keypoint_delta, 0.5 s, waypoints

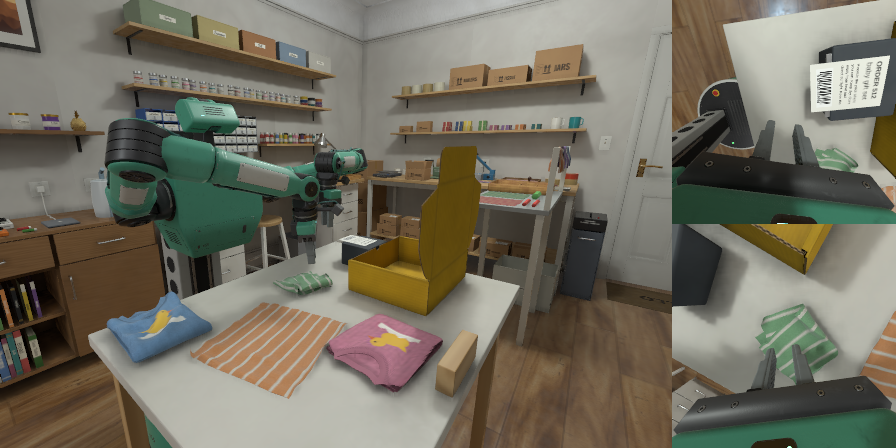R -70 317 859, 9 99 13, 2 13 -99, 23. L -31 271 1085, -1 100 0, 56 1 -83, 26. Base. Camera 401, 0 25 97, 100 0 0

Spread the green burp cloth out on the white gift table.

R528496540454509458502497472 L500500500500500500500500500 B500500500
